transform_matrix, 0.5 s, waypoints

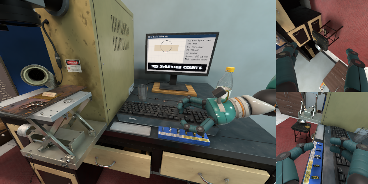R 353 -337 838, 70 63 -34, 72 -64 29, 37, tips 0 -28 131, 12 26 131, -12 26 130. L 94 322 613, 82 -8 -57, -41 61 -68, 126, tips 0 75 145, 12 -74 147, -12 -74 147. Base. Head -34 23. Camera 184 -52 1054, 76 -52 -39, -57 -82 0
right matrix: 0.036 0.715 0.698 0.353 0.444 -0.637 0.630 -0.337 0.895 0.288 -0.341 0.838; gripper: 0.037; thumb: 0.000 -0.028 0.131; index: 0.012 0.026 0.131; middle: -0.012 0.026 0.130
left matrix: -0.395 -0.414 0.820 0.094 -0.792 0.605 -0.076 0.322 -0.465 -0.680 -0.567 0.613; gripper: 0.126; thumb: 0.000 0.075 0.145; index: 0.012 -0.074 0.147; middle: -0.012 -0.074 0.147
base: 0.000 0.000 0.000
head: -0.601 0.400

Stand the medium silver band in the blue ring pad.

right matrix: 0.035 0.716 0.697 0.343 0.444 -0.636 0.631 -0.347 0.896 0.287 -0.340 0.872; gripper: 0.041; thumb: 0.000 -0.030 0.129; index: 0.012 0.028 0.131; middle: -0.012 0.028 0.130
left matrix: -0.395 -0.414 0.820 0.094 -0.792 0.605 -0.076 0.322 -0.465 -0.680 -0.568 0.613
